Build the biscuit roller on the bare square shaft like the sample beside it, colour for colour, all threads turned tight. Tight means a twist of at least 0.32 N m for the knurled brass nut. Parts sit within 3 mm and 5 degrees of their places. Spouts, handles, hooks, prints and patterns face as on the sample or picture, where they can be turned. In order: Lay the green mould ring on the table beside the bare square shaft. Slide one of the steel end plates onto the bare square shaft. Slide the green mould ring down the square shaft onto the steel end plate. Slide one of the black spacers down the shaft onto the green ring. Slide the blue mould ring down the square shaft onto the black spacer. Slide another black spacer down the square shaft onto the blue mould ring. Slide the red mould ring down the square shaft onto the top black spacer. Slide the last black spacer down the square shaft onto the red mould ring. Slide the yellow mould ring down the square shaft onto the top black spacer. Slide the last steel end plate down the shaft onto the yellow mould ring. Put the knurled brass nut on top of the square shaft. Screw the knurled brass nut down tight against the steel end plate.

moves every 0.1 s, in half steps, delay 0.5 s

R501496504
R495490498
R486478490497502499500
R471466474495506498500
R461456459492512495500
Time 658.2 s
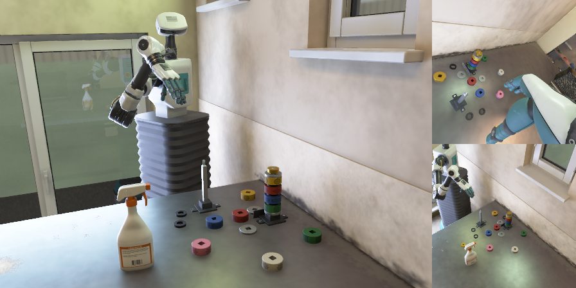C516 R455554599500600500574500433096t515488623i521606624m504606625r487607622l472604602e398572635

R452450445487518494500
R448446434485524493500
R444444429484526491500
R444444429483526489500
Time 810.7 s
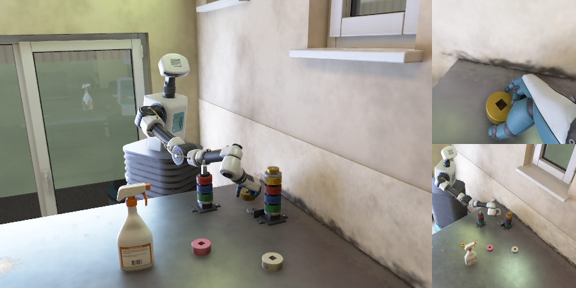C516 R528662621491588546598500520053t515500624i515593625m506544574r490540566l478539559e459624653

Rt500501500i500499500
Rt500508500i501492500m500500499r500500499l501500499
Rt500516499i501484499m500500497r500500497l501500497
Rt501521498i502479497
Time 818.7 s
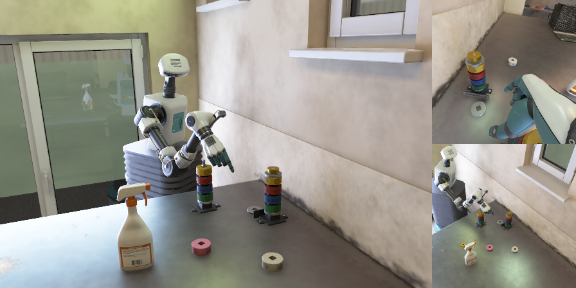C516 R508620593546588509517502402053t514500624i515593626m506543574r490540566l479539559e447638653

R533546503498538494500
R531548503496538495500
R530550506495536493500
R530552506495536491500
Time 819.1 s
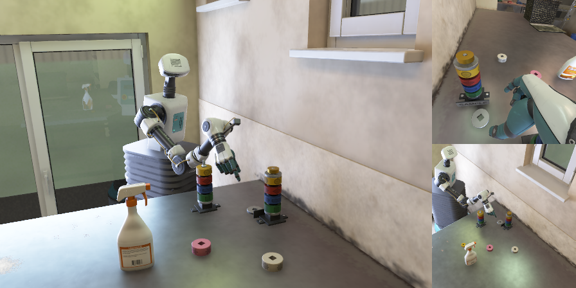C516 R517629590547588496490501401053t514500624i515593626m506543574r490540566l479539559e457639663

R530552506495534491500
R527550505493530492500
R520542503493522494500
R514534503
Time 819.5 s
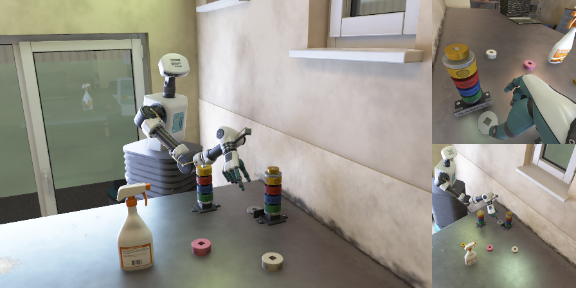C516 R524639590547586482464500407053t514500624i515593626m506543574r490540566l479539559e462640671

R509520501
hold
hold
hold
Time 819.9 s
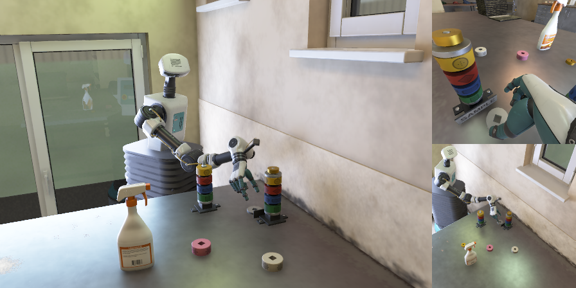C516 R529648590546583469446499416053t514500624i515593626m506543574r490540566l479539559e466640676

R499508503501500497500
R499522503
R500538504
R500540504
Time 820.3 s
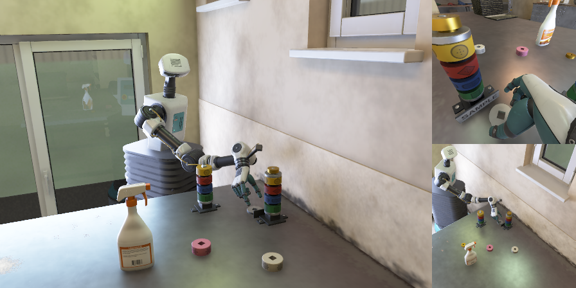C516 R531654589546582466442499419053t514500624i515593626m506543574r490540566l479539559e466640677

R500538504
R499526503
R499512503
hold
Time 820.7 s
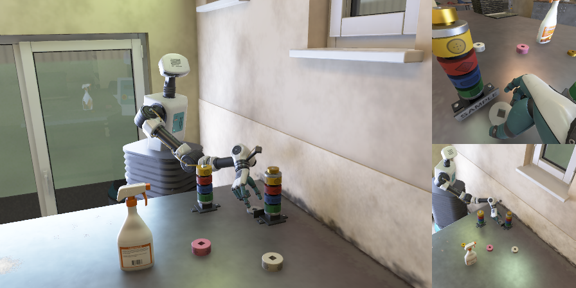C516 R531657590547582467442500419053t514500624i515593626m506543574r490540566l479539559e466641677

hold
Rt500505500i500495500
Rt499505500
Rt499505500
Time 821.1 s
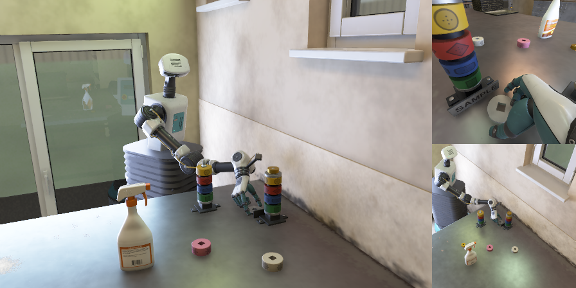C516 R531665590547582467442500419053t515500624i515593626m506543574r490540566l479539559e464643678

Rt499505500i499495500
Rt499505500i499495500
Rt499505500i500495500
Rt499505500i500495500
Rt499505500i500495500
Ri500495500
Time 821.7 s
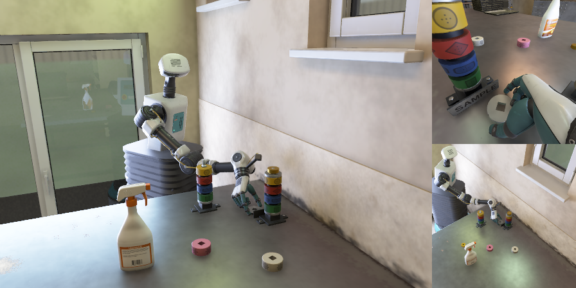C516 R531665590547582467442500419048t516503624i516589625m506543574r490540566l479539559e464643678

Rt499500500i500499500
Rt499504500i500495500
Rt499509500i500491500m500500497r500500497l500500498
Rl501500497
Rt499510500i500491500m500500497r500500497
Ri500491499m500500497r500500497l501501497
R499500503m500500497r500500497
Rm500500497r500500497l500500498
Rm500500497r500500497l500500498
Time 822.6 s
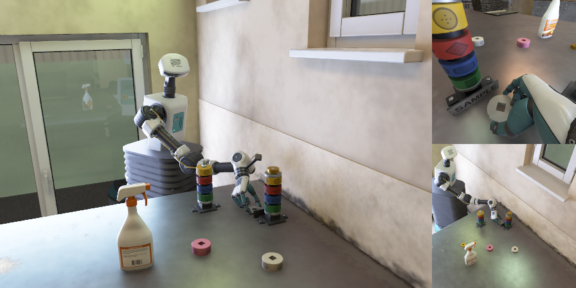C516 R531665590547582467442500419039t516509624i515583626m506543573r490540565l479539559e464643678

R499492503
R501476502m500500497r500501498l500501498
R491454505501496502500
R475432514503490503500
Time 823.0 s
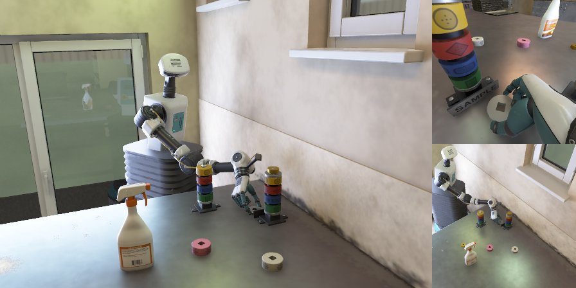C516 R531665590547582467442500419039t516509625i515582625m506543568r490540561l479540555e464643678

R461418515507482506500t502509500m500501498r499501499l500501499
R462402506507472506500
R465394498506464504500
R469394497504462505500t501510499m500501500r500501499
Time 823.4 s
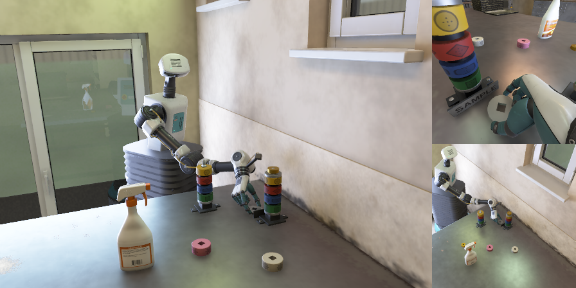C516 R531663590547582467442500419039t515509625i515582625m506544565r490541558l479540552e464643678

R467396497503462501500
R459404498500462500500
R447412501499462496500
R437418504498462494500
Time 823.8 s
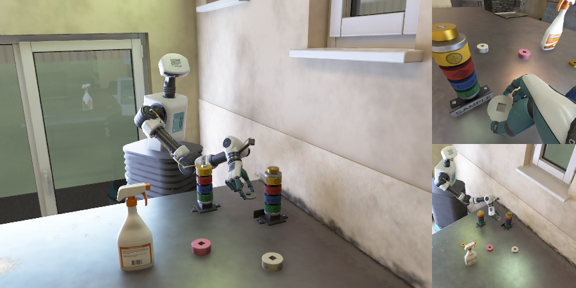C516 R524646592548585478455502411039t515509625i515582625m506544563r490542557l478542551e463644677

R430422507499462492500
R424426509497462493500
R422434514497462493500
R415442519497462493500
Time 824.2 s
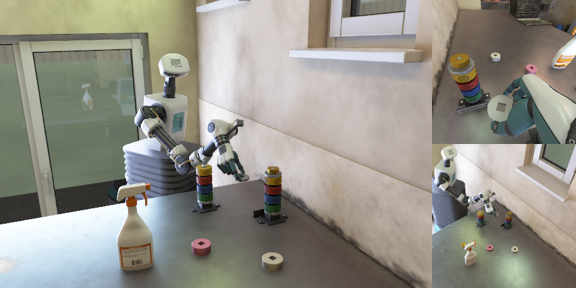C516 R517627591552585492480503402039t515509624i515582625m506545563r490542556l478542551e460640667

R417462522499466496500
R421490523499472498500
R436508522502478499500
R452510516
